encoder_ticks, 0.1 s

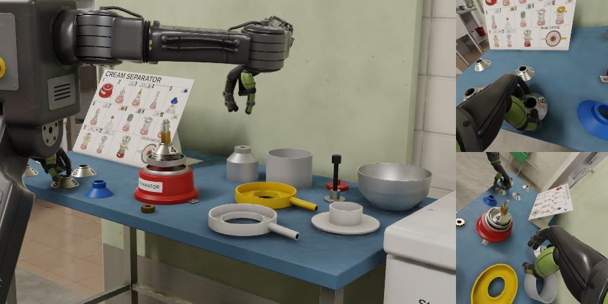R joints 80 70 -76 81 115 -71 -54, 496 -379 238, -1 0 -100, 50 87 0, 38, tips 15 20 124, 24 74 125, 6 73 125, -10 40 66, -21 39 59. L joints 58 47 -100 107 8 -42 116, 463 107 18, 6 -47 -88, -99 -12 0, 22, tips 16 -21 107, 17 -72 108, 7 -43 74, -10 -40 66, -21 -39 60. Torso joints 437. Base. Camera -1216 -840 524, 94 27 -22, 28 -96 1
2957,2845,1181,2972,3356,1246,1438,38,15,20,124,24,74,125,6,73,125,-10,40,66,-21,39,59,2706,2587,914,3269,2144,1576,3366,22,16,-21,107,17,-72,108,7,-43,74,-10,-40,66,-21,-39,60,437,0,0,2048

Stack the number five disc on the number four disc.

2957,2845,1181,2972,3356,1246,1438,38,15,20,124,24,74,125,6,73,125,-10,41,66,-21,39,59,2706,2587,914,3269,2144,1575,3366,18,16,-22,107,18,-67,108,7,-43,74,-10,-40,66,-21,-39,59,437,0,0,2048
